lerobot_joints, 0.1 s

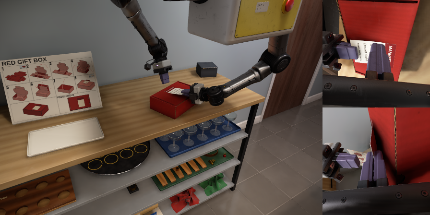R joints 7 30 -80 96 -78 -55 19, 324 -59 93, 92 33 -21, -20 -7 -98, 0. L joints 86 1 -143 84 -53 42 154, 392 19 148, -39 -5 -92, 91 12 -39, 0. Torso joints 620. Base. Camera -482 600 622, 72 -46 -52, -53 -85 2
{"right_j1.pos": 7.2, "right_j2.pos": 30.0, "right_j3.pos": -80.0, "right_j4.pos": 95.5, "right_j5.pos": -77.8, "right_j6.pos": -54.6, "right_j7.pos": 18.9, "right_grip.pos": 0, "left_j1.pos": 85.9, "left_j2.pos": 0.9, "left_j3.pos": -142.8, "left_j4.pos": 84.3, "left_j5.pos": -53.0, "left_j6.pos": 41.9, "left_j7.pos": 154.0, "left_grip.pos": 0, "t1.pos": 620.3, "forward.pos": 0.0, "left.pos": 0.0, "turn_left.pos": 0.0}

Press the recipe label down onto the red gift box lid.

{"right_j1.pos": 7.2, "right_j2.pos": 30.0, "right_j3.pos": -80.0, "right_j4.pos": 95.6, "right_j5.pos": -77.8, "right_j6.pos": -54.6, "right_j7.pos": 18.9, "right_grip.pos": 0, "left_j1.pos": 81.0, "left_j2.pos": -1.7, "left_j3.pos": -139.5, "left_j4.pos": 75.7, "left_j5.pos": -54.1, "left_j6.pos": 46.2, "left_j7.pos": 153.2, "left_grip.pos": 1, "t1.pos": 620.1, "forward.pos": 0.0, "left.pos": 0.0, "turn_left.pos": 0.0}
